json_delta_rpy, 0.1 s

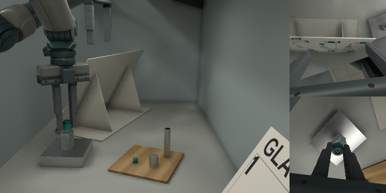R 401 92 100, 0 0 -100, 66 75 0, 26. L 404 331 319, 0 0 -100, 0 -100 0, 128. Camera 797 -583 367, -24 94 -24, 97 25 1

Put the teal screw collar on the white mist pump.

{"right": {"position": {"x": 0.1, "y": -0.7, "z": -0.2}, "rotation": {"roll": 0.3, "pitch": 0.1, "yaw": 1.4}, "grip": 0.32}}
